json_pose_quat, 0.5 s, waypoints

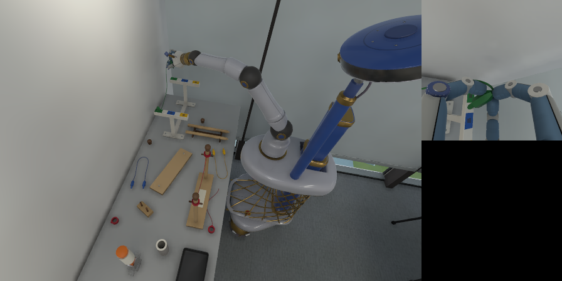R 736 -296 392, 72 -49 -49, -36 -87 33, 10, tips 0 -17 134, 7 6 131, -10 7 131. Base. Camera 308 847 1175, 8 -62 -78, -98 -19 5
{"arm": {"position": [0.736, -0.296, 0.392], "rotation": [0.238, 0.858, -0.087, 0.446], "gripper": 0.010, "thumb": [0.000, -0.017, 0.134], "index": [0.007, 0.006, 0.131], "middle": [-0.010, 0.007, 0.131]}, "base": [0.000, 0.000, 0.000]}

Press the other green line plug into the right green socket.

{"arm": {"position": [0.749, -0.370, 0.289], "rotation": [0.244, 0.822, -0.068, 0.511], "gripper": 0.000, "thumb": [0.000, -0.010, 0.130], "index": [0.004, 0.002, 0.129], "middle": [-0.006, 0.004, 0.129]}}
